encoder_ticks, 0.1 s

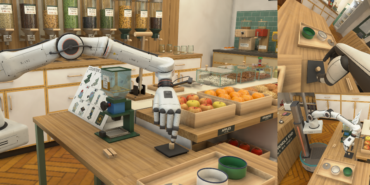R joints 37 63 46 -67 100 83, 554 -542 77, 0 -1 -100, -79 -61 1, 39, tips 21 25 176, 22 108 178, 9 62 105, -14 57 94, -31 55 85. Torso joints 469. Base. Camera -452 -1097 515, 79 57 -23, 59 -81 1
2468,2762,2577,1285,3190,2995,39,21,25,176,22,108,178,9,62,105,-14,57,94,-31,55,85,469,0,0,2048

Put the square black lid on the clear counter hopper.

2468,2764,2576,1285,3189,2996,37,21,27,176,22,106,178,9,62,105,-14,57,94,-30,55,85,469,0,0,2048
